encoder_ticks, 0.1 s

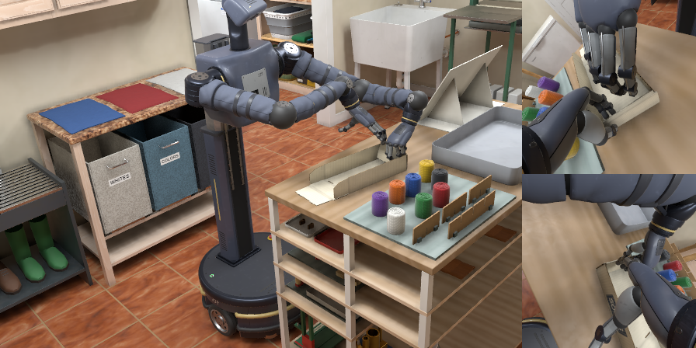R joints 79 -13 -87 80 55 -83 66, 440 219 93, -18 -9 -98, 87 44 -20, 96, tips 15 -36 106, 21 130 107, 4 130 108, -13 131 104, -31 125 83. L joints 56 32 -42 64 81 -97 -82, 584 246 40, 3 14 -99, 22 97 14, 16, tips 15 -31 123, 24 -62 124, 5 -63 123, -10 -43 56, -22 -42 51. Torso joints 674. Base. Camera 1624 -1374 973, -66 60 -45, 70 71 -9
2945,1904,1053,2956,2676,1109,2800,96,15,-36,106,21,130,107,4,130,108,-13,131,104,-31,125,83,2688,2416,1565,2780,2975,949,1115,16,15,-31,123,24,-62,124,5,-63,123,-10,-43,56,-22,-42,51,674,0,0,2048

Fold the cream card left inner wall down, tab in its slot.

2942,1894,1052,2941,2676,1115,2791,96,15,-36,107,21,130,107,4,130,108,-12,131,104,-31,126,83,2689,2414,1564,2777,2974,950,1113,1,16,-51,116,22,-51,121,5,-53,119,-10,-43,56,-21,-42,52,673,0,0,2048
